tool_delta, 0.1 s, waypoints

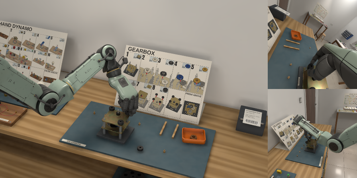R 16 965 1370, 1 100 -1, 66 -2 -75, 11, tips 19 36 148, 21 78 150, 8 53 76, -14 52 68. Camera 1944, 2 53 85, 100 -4 0

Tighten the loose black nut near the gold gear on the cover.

R500499499500500506501t500499500i500501500m500499501r500500500
